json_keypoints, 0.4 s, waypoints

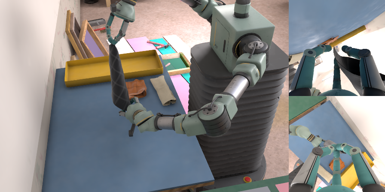R 597 115 430, 48 28 -83, 41 -91 -7, 0, tips 0 -7 147, 7 1 146, -9 5 147. L 565 114 74, 19 -89 -41, 98 21 1, 33, tips 0 23 147, 22 -12 147, -22 -13 146. Base. Camera 619 1151 961, -10 -78 -62, -98 16 -5
{"right": {"points": [540.1, 81.1, 530.3, 593.3, 124.2, 431.2, 601.7, 105.6, 429.7], "thumb": [0.0, -7.4, 146.7], "index": [6.8, 0.6, 145.7], "middle": [-9.3, 4.6, 147.2]}, "left": {"points": [541.4, 220.7, 123.1, 590.7, 119.2, 74.3, 538.8, 108.0, 74.0], "thumb": [0.0, 23.3, 146.8], "index": [21.6, -12.3, 146.7], "middle": [-22.1, -12.6, 146.4]}, "base": [0.0, 0.0, 0.000]}

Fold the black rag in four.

{"right": {"points": [540.5, 81.4, 529.9, 591.9, 128.4, 431.1, 603.9, 102.0, 429.0], "thumb": [0.0, 8.6, 137.2], "index": [-12.4, -6.6, 133.4], "middle": [13.2, -7.1, 132.2]}, "left": {"points": [541.3, 221.8, 122.1, 582.3, 118.1, 74.0, 546.4, 110.4, 74.1], "thumb": [0.0, 13.7, 146.8], "index": [13.6, -7.8, 146.8], "middle": [-15.7, -9.4, 146.4]}, "base": [-0.3, 0.0, 0.000]}
